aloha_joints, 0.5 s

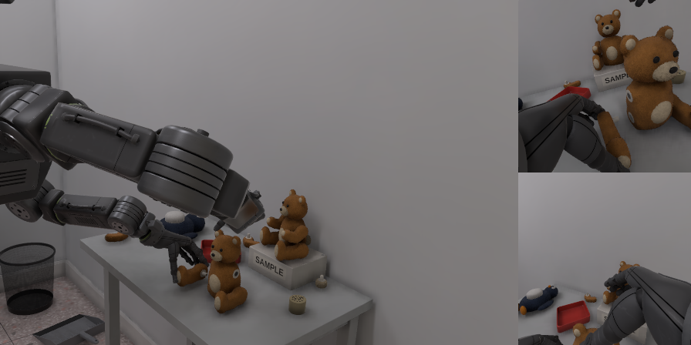R joints 38 89 -68 119 28 6 91, 460 -269 200, 21 71 -67, 96 -1 29, 81, tips 13 -9 104, 18 88 105, 4 87 105, -10 88 102, -23 85 88. L joints 30 5 -74 94 -6 -63 91, 429 -167 40, 6 -48 -87, -100 -1 -7, 80, tips 12 5 105, 18 -88 105, 3 -86 105, -10 -80 102, -23 -79 90. Torso joints 751. Base. Camera -274 -940 562, 75 61 -25, 65 -76 6
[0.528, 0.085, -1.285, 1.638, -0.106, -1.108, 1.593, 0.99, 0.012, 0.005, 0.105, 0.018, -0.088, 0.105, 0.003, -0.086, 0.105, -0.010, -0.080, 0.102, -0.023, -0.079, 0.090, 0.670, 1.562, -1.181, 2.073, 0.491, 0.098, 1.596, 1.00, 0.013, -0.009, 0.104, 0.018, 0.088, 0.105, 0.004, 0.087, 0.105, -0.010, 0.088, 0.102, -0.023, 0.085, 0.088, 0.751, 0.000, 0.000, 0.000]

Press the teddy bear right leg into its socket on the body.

[0.528, 0.086, -1.284, 1.641, -0.105, -1.110, 1.592, 0.80, 0.014, -0.038, 0.104, 0.015, -0.056, 0.108, 0.005, -0.067, 0.105, -0.010, -0.080, 0.102, -0.024, -0.080, 0.089, 0.998, 1.344, -1.788, 1.660, 0.427, 0.410, 1.818, 1.00, 0.013, -0.009, 0.104, 0.018, 0.087, 0.105, 0.004, 0.088, 0.105, -0.010, 0.088, 0.102, -0.023, 0.087, 0.086, 0.750, 0.000, 0.000, 0.000]
